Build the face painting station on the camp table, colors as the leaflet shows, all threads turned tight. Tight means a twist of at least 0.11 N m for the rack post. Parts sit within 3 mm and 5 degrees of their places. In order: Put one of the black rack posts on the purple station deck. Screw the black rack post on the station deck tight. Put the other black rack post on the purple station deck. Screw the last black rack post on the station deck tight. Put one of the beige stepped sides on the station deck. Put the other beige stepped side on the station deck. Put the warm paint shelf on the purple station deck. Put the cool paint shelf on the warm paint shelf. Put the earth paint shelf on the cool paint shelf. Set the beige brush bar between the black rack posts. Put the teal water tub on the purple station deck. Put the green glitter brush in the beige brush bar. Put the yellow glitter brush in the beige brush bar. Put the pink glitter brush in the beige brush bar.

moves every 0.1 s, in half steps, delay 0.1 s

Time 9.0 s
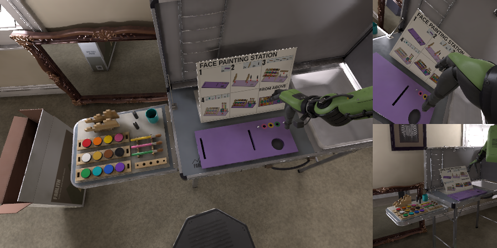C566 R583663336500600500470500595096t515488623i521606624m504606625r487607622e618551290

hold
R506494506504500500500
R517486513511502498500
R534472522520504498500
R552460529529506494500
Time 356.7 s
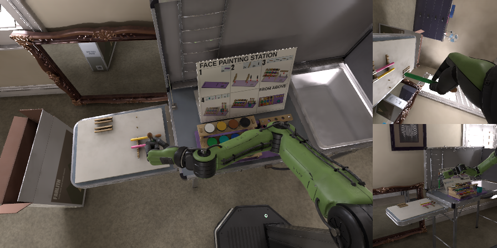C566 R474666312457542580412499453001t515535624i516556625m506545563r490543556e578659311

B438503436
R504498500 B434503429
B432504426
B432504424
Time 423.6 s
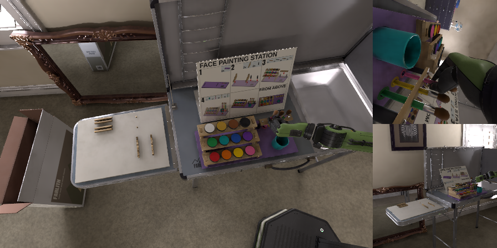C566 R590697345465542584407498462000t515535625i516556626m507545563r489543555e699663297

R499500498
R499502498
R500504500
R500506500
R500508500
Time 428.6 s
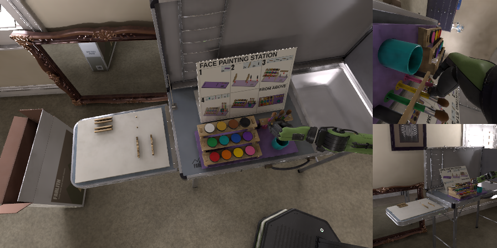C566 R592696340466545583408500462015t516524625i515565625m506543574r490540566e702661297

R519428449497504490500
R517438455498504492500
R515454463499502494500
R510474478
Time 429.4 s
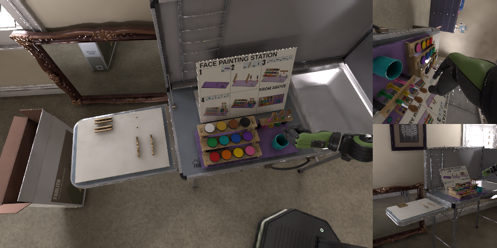C566 R598679327471550582407506464011t515529625i515565625m506543574r490540566e705642309

R501498497t500492500i500508500
R502494492t500483500i500517500
R506488483501502497500t500483500i500517500
R510482473
R512480470501502497500
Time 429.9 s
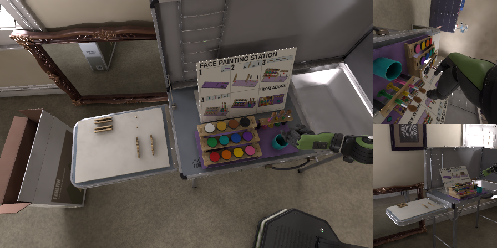C566 R598677325472550582407507464034t515513625i515581625m506544574r490540566e705641310

R514478468
R511482472499502498500
R509486480
R506492487
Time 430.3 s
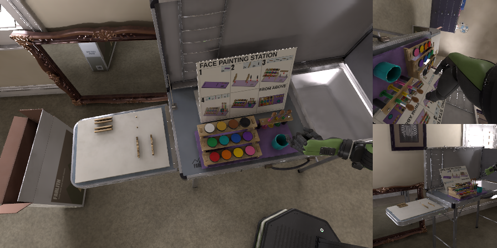C566 R601673319474551582407508465038t515510625i515583625m506544574r490540566e705639311

hold
hold
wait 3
R500498500
hold
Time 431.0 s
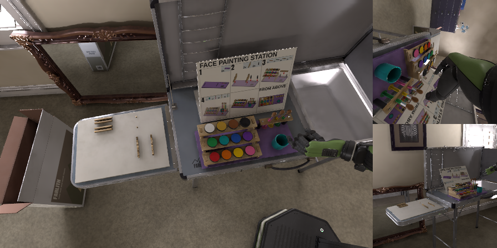C566 R601673318474551582407508465038t515510625i515583625m506544574r490540566e705639311

hold
hold
hold
hold
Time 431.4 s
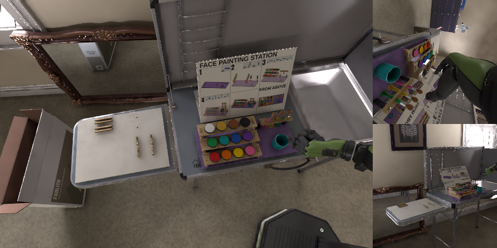C566 R601672318474551582407508465038t515510625i515583625m506544574r490540566e705638311

hold
hold
hold
hold
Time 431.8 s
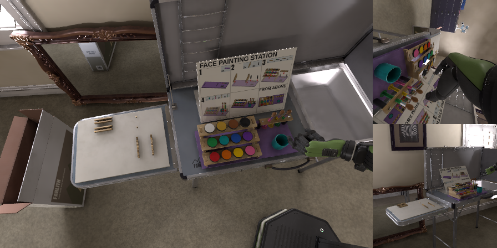C566 R601672318474551582407508465038t515510625i515583625m506544574r490540566e705638311

hold
hold
hold
hold
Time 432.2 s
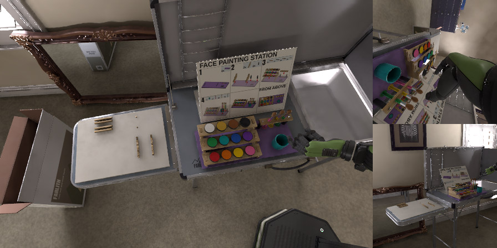C566 R601672318474551582407508465038t515510625i515583625m506544574r490540566e705638311

done
